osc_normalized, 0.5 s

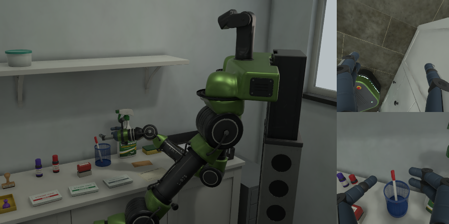R 683 -264 977, 92 -38 -14, -38 -93 3, 60, tips 0 -39 137, 12 38 138, -12 38 138. L 677 440 665, 5 1 -100, 87 -50 4, 126, tips 0 75 145, 12 -74 147, -12 -74 147. Camera -26 1244 1549, 24 -93 -27, -97 -26 2

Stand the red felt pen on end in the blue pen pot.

[-0.041, 0.012, 0.029, 0.000, 0.000, 0.000, 0.05, 0.000, 0.000, 0.000, 0.000, 0.000, 0.000, 0.000, 0.000, 0.000, 0.000, 0.000, 0.000, 0.000, 0.000, 0.000, -1.00, 0.000, 0.000, 0.000, 0.000, 0.000, 0.000, 0.000, 0.000, 0.000]
